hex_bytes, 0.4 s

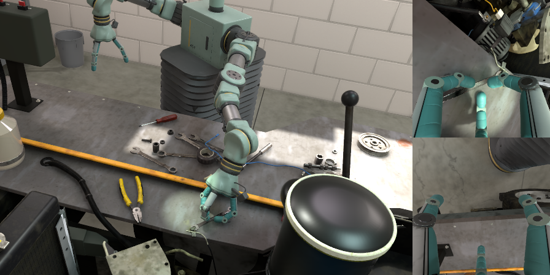R -349 675 1376, 0 100 0, 65 0 -76, 142, tips 0 -82 147, 71 41 147, -71 41 147. L 77 808 697, -30 85 -44, -47 -53 -70, 24, tips 0 20 132, 18 -10 133, -17 -10 132. Camera 796, 5 60 80, 100 -9 0

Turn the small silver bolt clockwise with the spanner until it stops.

8008008008008008000008008008008008008008008008007E480480782C8267CCD4D800800800800800800800800800
